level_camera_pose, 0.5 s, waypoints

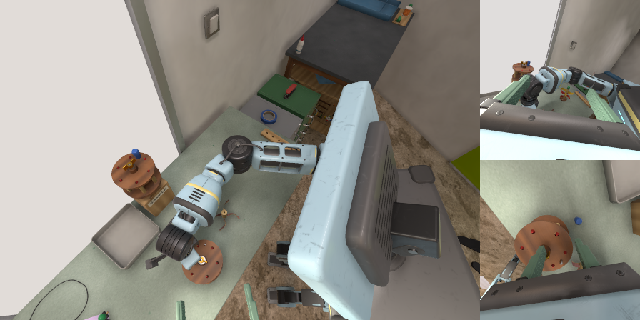R -131 788 103, 0 100 1, -68 -1 73, 56. L -21 460 -17, -21 11 97, 97 -10 22, 110. Base. Camera 1757, 4 86 51, 100 -5 0
R467697276500600501432499573056 L495615246479511597597490522110 B500500500

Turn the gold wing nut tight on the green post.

R476697279499600501423499564056
